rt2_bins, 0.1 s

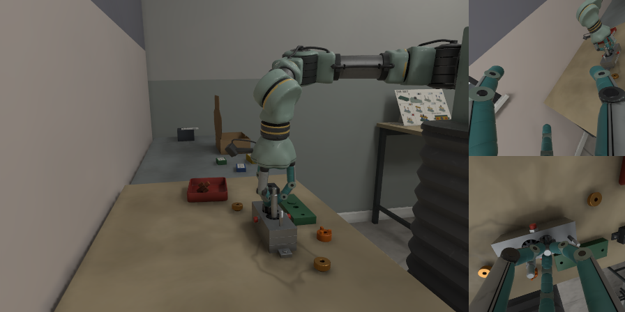R 523 -164 83, -1 -17 -98, -70 -70 13, 9, tips 0 -12 146, 12 7 146, -10 6 146. L 417 309 325, 79 -61 -11, -61 -76 -21, 142, tips 0 82 147, 71 -41 147, -71 -41 147. Base. Camera 725 466 337, -18 -96 -23, -98 19 -2

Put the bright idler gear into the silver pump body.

0 128 129 128 129 128 128 255 128 128 128 128 128 128 128 128 128 128 128 128 128 128 128 0 128 128 128 128 128 128 128 128 128 128 128 128
